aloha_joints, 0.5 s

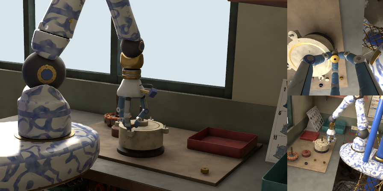R joints 17 16 27 135 -14 32 -141, 372 42 125, 0 0 -100, -95 32 0, 18, tips 0 -18 146, 15 9 146, -14 8 146. Torso joints 558. Base. Camera -406 -1039 473, 60 78 -19, 80 -60 3
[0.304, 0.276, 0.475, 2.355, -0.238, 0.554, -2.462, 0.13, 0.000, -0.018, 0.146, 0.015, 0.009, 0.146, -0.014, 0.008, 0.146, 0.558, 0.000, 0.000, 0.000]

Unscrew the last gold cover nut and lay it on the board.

[0.318, 0.236, 0.468, 2.351, -0.190, 0.587, -2.412, 0.02, 0.000, -0.010, 0.143, 0.005, 0.001, 0.141, -0.003, 0.003, 0.141, 0.558, 0.000, 0.000, 0.000]
